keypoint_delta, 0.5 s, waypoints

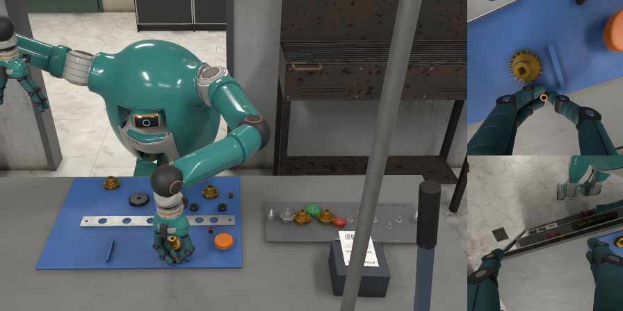R -646 692 1299, 0 100 0, 97 0 -24, 126, tips 0 -75 146, 12 74 147, -12 74 147. L -145 876 840, 1 100 -1, 93 -1 -38, 2, tips 0 12 145, 12 -7 147, -12 -8 147. Base. Camera 902, 0 56 83, 100 0 0

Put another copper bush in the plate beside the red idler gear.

R499500500501501501501500501i500500500m500500500 L509461503496501502504501498t500497499i500503499m500503499 B500500500
